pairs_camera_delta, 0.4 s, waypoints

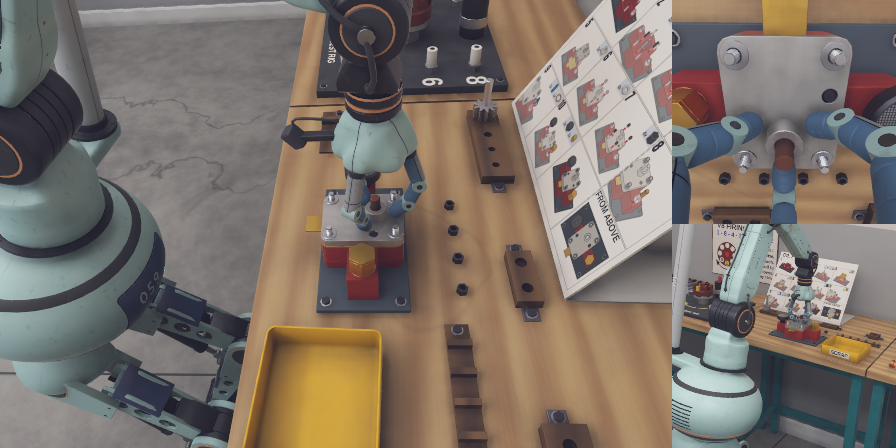R 50 -20 658, 7 69 72, 53 -64 56, 35, tips 0 -25 146, 22 13 147, -22 13 147. Base. Camera 1359, -7 -69 -72

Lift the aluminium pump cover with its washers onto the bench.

position x=+0 y=+0 z=+0 grip=-26 thumb thumb_x=+0 thumb_y=+7 thumb_z=+0 index index_x=-7 index_y=-4 index_z=+0 middle middle_x=+8 middle_y=-4 middle_z=+0 | base forward=+0 left=+0 turn_left=+0.0
